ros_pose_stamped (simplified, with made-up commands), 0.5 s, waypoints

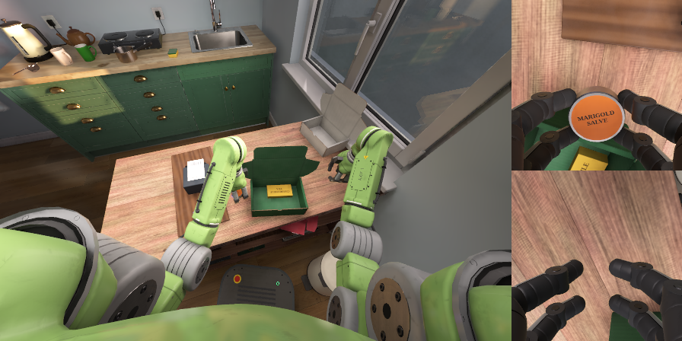R 549 -299 898, 18 7 -98, -98 1 -18, 22, tips 19 -19 147, 18 19 147, -18 19 147, -18 -19 147. L 419 112 900, 0 1 -100, 87 49 0, 35, tips 19 25 146, 18 -26 146, -18 -23 146, -18 23 146. Base. Camera 104 6 1521, 57 5 -82, 9 -100 0
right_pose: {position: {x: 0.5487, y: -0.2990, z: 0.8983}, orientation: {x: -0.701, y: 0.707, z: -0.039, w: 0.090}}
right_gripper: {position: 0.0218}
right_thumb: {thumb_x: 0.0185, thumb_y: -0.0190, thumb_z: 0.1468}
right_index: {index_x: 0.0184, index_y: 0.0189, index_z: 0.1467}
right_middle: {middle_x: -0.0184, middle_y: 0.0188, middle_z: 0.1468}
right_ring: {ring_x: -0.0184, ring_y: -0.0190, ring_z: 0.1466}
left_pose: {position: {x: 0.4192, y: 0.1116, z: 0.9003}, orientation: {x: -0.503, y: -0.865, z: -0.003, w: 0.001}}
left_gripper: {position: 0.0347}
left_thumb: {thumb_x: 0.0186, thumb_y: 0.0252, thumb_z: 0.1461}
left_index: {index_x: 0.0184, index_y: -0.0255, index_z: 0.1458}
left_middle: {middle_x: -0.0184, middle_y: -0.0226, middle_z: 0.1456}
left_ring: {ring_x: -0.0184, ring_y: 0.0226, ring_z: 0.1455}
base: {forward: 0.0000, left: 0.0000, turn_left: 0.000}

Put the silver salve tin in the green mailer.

right_pose: {position: {x: 0.5484, y: -0.2990, z: 0.8985}, orientation: {x: -0.703, y: 0.704, z: -0.037, w: 0.091}}
right_gripper: {position: 0.0217}
right_thumb: {thumb_x: 0.0185, thumb_y: -0.0194, thumb_z: 0.1473}
right_index: {index_x: 0.0184, index_y: 0.0195, index_z: 0.1471}
right_middle: {middle_x: -0.0184, middle_y: 0.0192, middle_z: 0.1471}
right_ring: {ring_x: -0.0184, ring_y: -0.0187, ring_z: 0.1469}
left_pose: {position: {x: 0.4412, y: 0.0272, z: 0.8983}, orientation: {x: -0.643, y: -0.766, z: -0.003, w: 0.001}}
left_gripper: {position: 0.0201}
left_thumb: {thumb_x: 0.0185, thumb_y: 0.0134, thumb_z: 0.1421}
left_index: {index_x: 0.0194, index_y: -0.0075, index_z: 0.1398}
left_middle: {middle_x: -0.0174, middle_y: -0.0076, middle_z: 0.1406}
left_ring: {ring_x: -0.0174, ring_y: 0.0086, ring_z: 0.1406}
base: {forward: 0.0003, left: 0.0001, turn_left: 0.000}
